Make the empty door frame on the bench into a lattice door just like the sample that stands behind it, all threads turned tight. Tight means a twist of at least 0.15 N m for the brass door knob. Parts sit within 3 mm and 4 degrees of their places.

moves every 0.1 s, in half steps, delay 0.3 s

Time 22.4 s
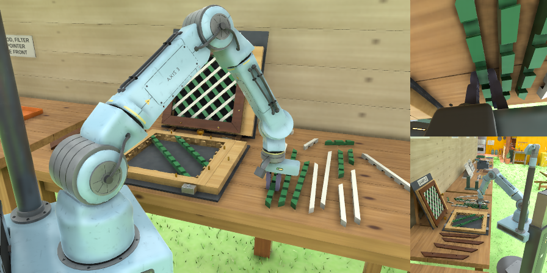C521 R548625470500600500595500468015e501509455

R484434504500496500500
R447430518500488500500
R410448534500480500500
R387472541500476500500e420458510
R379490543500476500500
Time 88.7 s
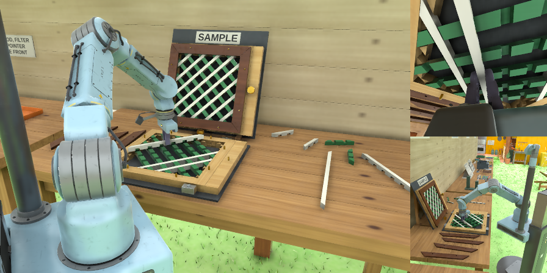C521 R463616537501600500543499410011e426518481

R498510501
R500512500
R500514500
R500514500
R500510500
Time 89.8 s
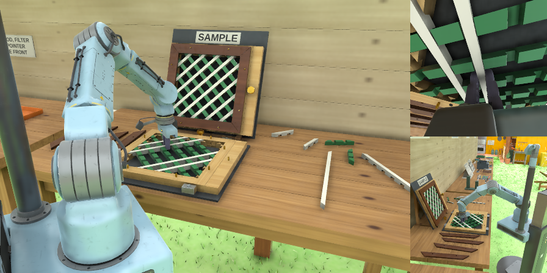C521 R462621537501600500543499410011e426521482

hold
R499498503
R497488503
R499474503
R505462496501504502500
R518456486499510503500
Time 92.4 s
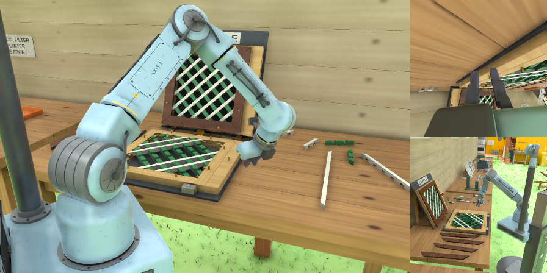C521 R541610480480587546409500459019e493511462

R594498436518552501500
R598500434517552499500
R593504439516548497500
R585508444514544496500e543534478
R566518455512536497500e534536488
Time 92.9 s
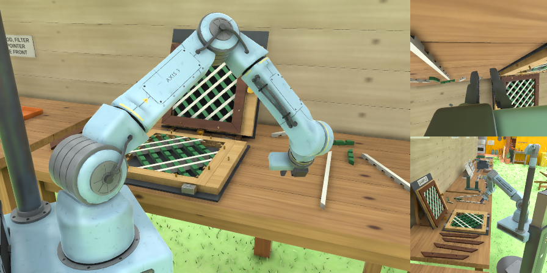C521 R567610463505577563400500508019e510517452

R536530476506520498500
R514528492501508497500
R502516499
hold
hold
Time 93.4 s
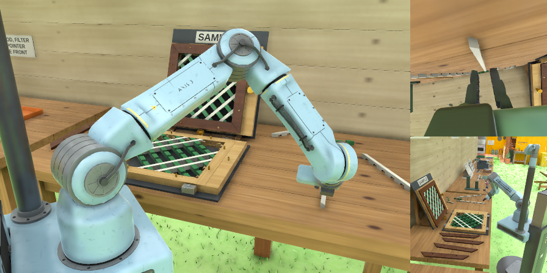C521 R584614451525571566407499537019e517524449

hold
hold
R503514503
R504526505
R502530506501498502500
R499528503
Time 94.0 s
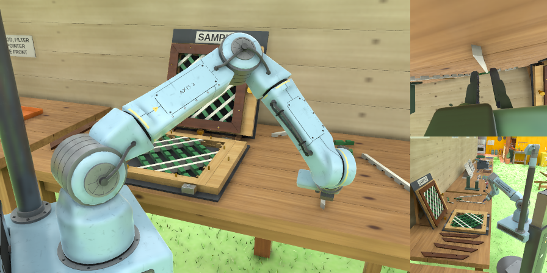C521 R584616451527571565407500537019e518526449

R498522501
R496512502499500498481
hold
R498502501
hold
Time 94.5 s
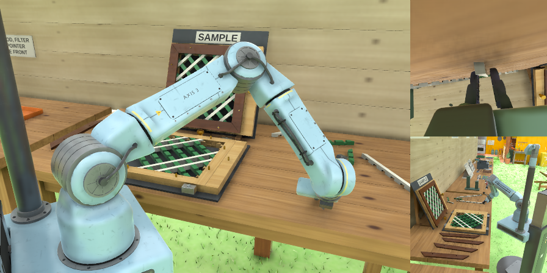C521 R585623452526571566407500537019e521530449

R500496500
R500470500
R502438499
R504408498e469440494
R508392499499500503500e464436491
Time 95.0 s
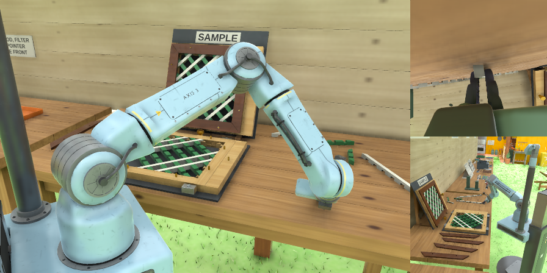C521 R584623452526571566407500537011e520530450

R515390500496498502500
R526390500493496503500
R545402503487496505500
R564416501481494506500
R574450501478492505500
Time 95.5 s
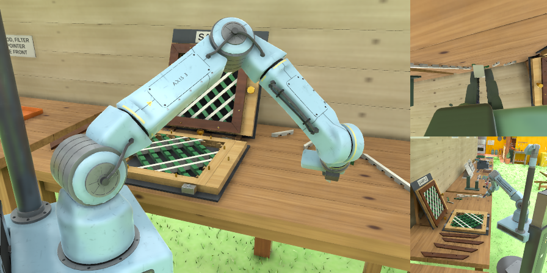C521 R587596452525573564407500536011e511513446

R576480500478492505500
R574496501479492507500
R565498500481492506500
R556500500484494503500
R552500500486494502500
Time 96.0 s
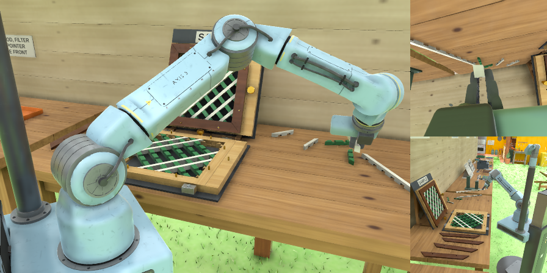C521 R604581452515585550404500529011e520521442

R546502500487494501500
R540500498488496503500
R527500502492498501500
hold
R502498504
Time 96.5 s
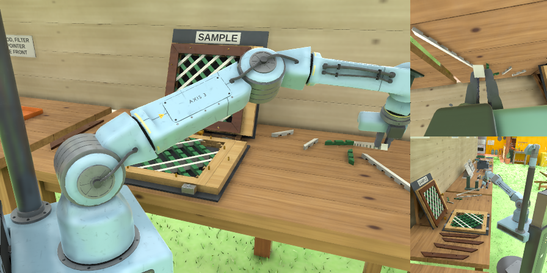C521 R618581452509592537403500524011e533537431

hold
hold
hold
R501508502501498502500
R502518504
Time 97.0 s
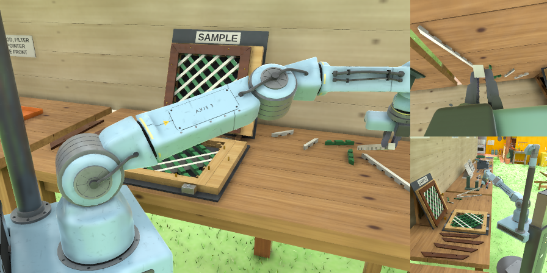C521 R621581452508593535403500523011e535540429

R501524502500498500500
R499524503
R498520501
R497516499
R492508501
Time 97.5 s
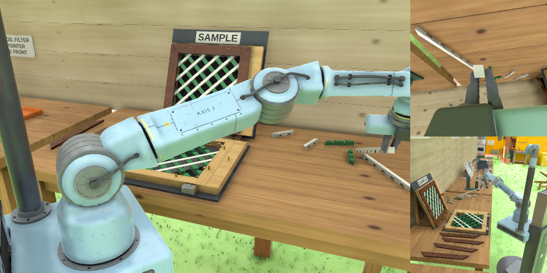C521 R621585453507593535402500522011e536542429

R484504503
R471500504e474470541
R460498504
R456500504
R455500502
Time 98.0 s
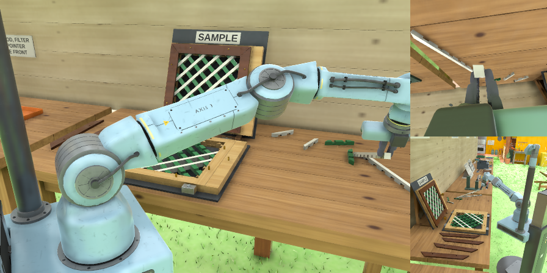C521 R618588453508593535402500522011e532538436

R456500504499500503500
R457500505
R473500503
R491500499
hold
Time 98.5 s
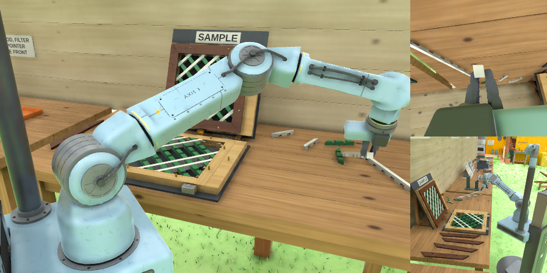C521 R608588454508593535402500522011e523529444

hold
R478500500
R457500501
R448498500
R450500500e461472525
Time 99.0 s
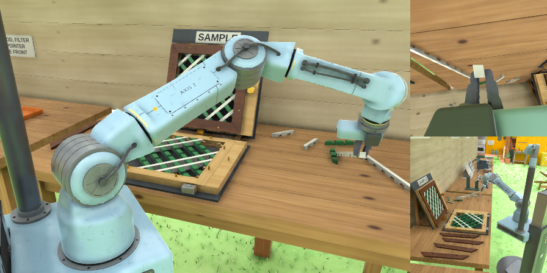C521 R604588454507593535402499522011e519525447

R450500500
R449500502498498501500
R448500500
R448500500
R451500501
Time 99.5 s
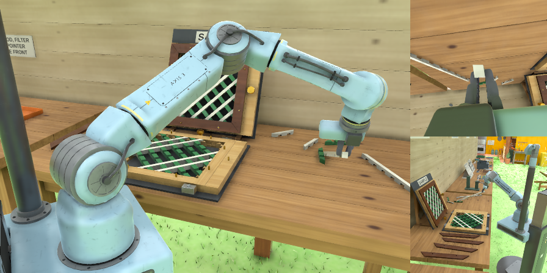C521 R592588454508593535402499522011e511518452

R451500501
R450500500
R448500500
R448500500e463480511
R448500500e463482511
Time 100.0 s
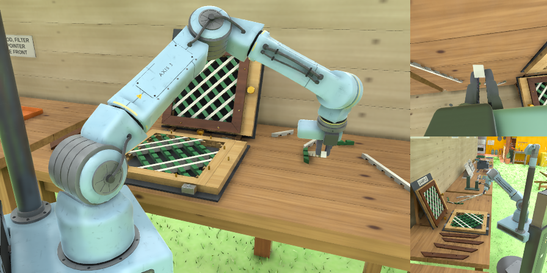C521 R577588454508593535402500522011e498509456

R451500501
R451500501
R450500500
R448502500
R450500500
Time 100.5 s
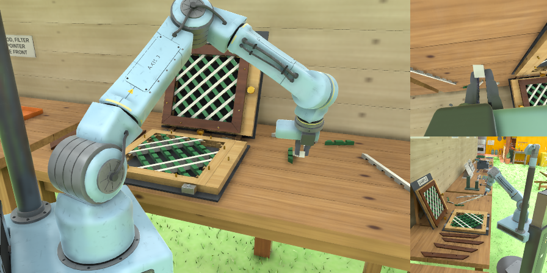C521 R563588455507593535402500522011e488503458

R452500501
R470500500
hold
hold
hold
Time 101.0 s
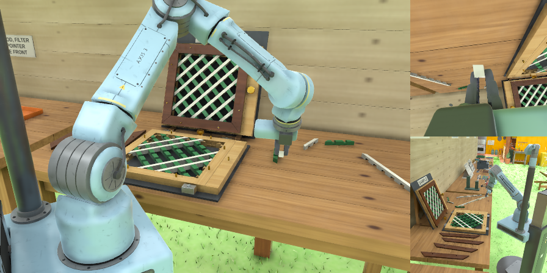C521 R550588455508593535402500522011e479498458

R500500500500500500500
R502498504
R504492505
R507482506
R507474506500502500500
R515474511500512500500
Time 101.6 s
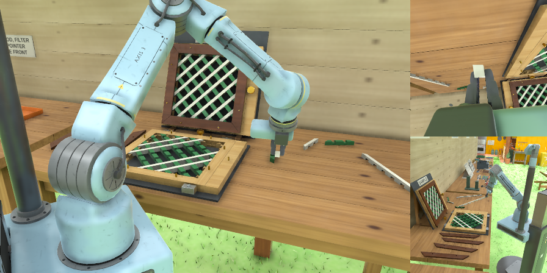C521 R550588455507593535402499522011e479498458

R524478516500526500500
R537488521500540500500e492532538
R546494526502550499500e495548550
R551500528502554499500
R552500526499556498500
